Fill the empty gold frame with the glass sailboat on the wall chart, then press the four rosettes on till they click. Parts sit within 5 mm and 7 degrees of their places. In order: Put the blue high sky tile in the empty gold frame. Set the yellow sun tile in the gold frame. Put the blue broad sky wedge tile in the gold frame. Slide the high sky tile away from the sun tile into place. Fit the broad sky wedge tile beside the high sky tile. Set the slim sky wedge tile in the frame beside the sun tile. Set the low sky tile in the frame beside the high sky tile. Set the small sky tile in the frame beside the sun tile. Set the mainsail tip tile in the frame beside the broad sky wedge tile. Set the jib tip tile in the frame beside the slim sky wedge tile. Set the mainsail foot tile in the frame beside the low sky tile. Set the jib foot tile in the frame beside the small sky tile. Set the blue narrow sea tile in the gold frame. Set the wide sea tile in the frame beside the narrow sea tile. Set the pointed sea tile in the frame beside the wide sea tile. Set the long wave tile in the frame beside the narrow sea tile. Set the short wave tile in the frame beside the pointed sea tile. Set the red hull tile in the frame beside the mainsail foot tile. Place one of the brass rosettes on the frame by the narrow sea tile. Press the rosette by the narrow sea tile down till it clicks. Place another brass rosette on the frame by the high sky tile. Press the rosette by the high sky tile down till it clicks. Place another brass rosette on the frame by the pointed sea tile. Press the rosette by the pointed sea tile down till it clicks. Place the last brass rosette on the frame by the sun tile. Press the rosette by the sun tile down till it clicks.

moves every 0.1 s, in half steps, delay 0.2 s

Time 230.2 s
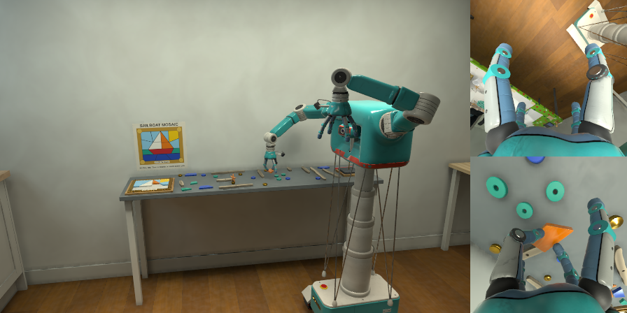C515 R554665789500600501412501453024t500482623i576500622m500519623r425500622e611575812 L594563556501600500484500599126t500573623i573500623m500427623r427500623e658536536

R478498548501398498500
R479496546498402499500
R483498542498416499500
R487498528500442500500
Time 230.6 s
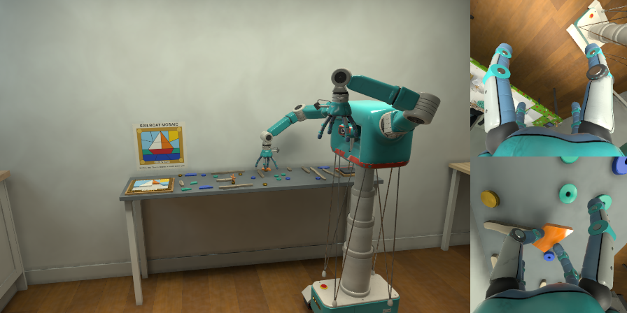C515 R548665801500600501477501403024t500482623i576500622m500519623r425500622e609576811 L594563556501600500484500599126t500573623i573500623m500427623r427500623e658536536

R493498513503468500500
R498496506503486500500
R500496503500496500500
hold
